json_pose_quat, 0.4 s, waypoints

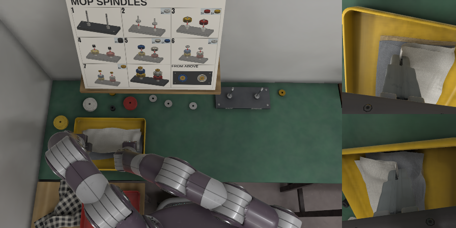R 385 240 44, 35 -4 -93, -93 8 -35, 2. L 399 432 45, 8 -1 -100, 99 -8 8, 2. Base. Camera 105 100 1287, 32 -2 -95, -7 -100 -1
{"right": {"position": [0.385, 0.240, 0.044], "rotation": [0.120, -0.665, 0.725, -0.135], "gripper": 0.002}, "left": {"position": [0.399, 0.432, 0.045], "rotation": [0.032, 0.736, 0.676, 0.028], "gripper": 0.002}, "base": [0.000, 0.000, 0.000]}

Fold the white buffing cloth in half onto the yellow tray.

{"right": {"position": [0.372, 0.241, 0.035], "rotation": [0.116, -0.666, 0.725, -0.132], "gripper": 0.004}, "left": {"position": [0.385, 0.432, 0.037], "rotation": [0.025, 0.736, 0.676, 0.020], "gripper": 0.004}}
